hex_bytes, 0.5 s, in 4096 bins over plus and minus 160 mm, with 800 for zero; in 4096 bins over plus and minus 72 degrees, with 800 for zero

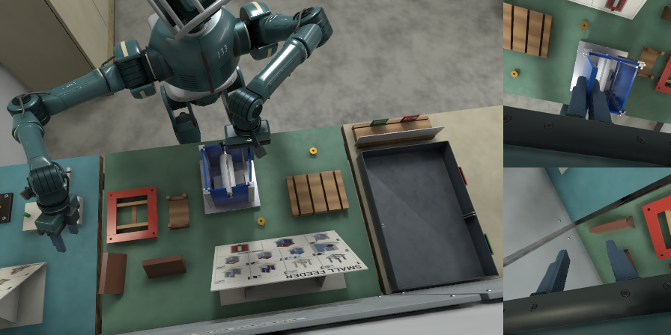R -497 925 147, -10 85 -51, 11 52 85, 52. L -10 872 366, 2 98 -18, -99 0 -15, 6. Base. Camera 1209, 0 93 36, 100 0 0

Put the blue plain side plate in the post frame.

80080080080080080086B7D87FD8A1800800800FFF800800800
